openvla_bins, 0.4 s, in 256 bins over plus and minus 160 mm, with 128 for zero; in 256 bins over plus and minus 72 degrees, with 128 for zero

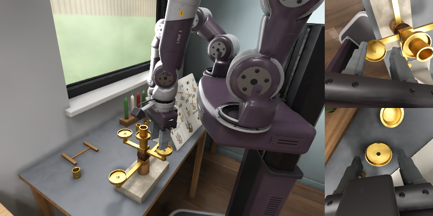R -52 54 1127, -4 90 44, 97 -7 25, 68. L -11 103 601, -9 86 50, -51 -47 72, 44. Base. Camera 582, 5 -90 -44

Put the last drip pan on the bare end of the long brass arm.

127 139 134 128 128 128 185 63 127 115 135 73 94 120 128 128 128
